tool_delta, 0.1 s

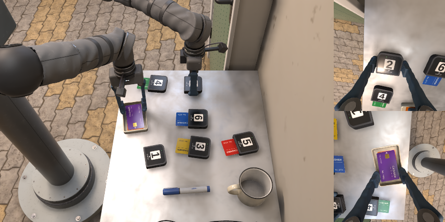R -155 846 609, 2 99 -14, -99 0 -12, 55. L 51 864 720, 0 100 0, -4 0 -100, 68. Camera 1702, -4 82 57, 100 5 0

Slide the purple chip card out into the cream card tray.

R500500500500500500513 L500500500500500500513
